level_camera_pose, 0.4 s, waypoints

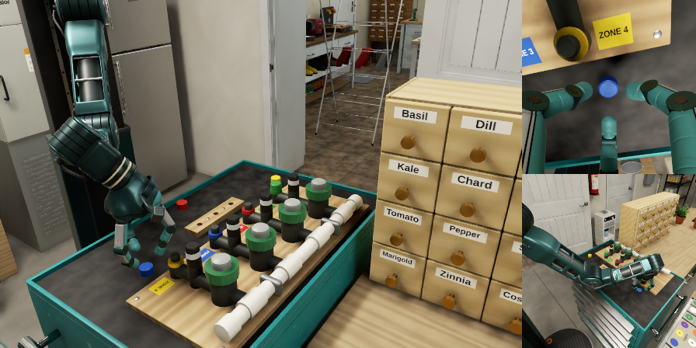R -243 465 662, 0 100 0, -98 0 -22, 42, tips 0 -30 153, 25 15 152, -26 15 152. Base. Camera 504, -2 42 91, 100 4 0
R439616416500600500402500478042t500500500i500500500m500500500 B500500500

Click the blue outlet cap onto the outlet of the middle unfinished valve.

R439619416500600500402500479035t500505500i496498500m504498500
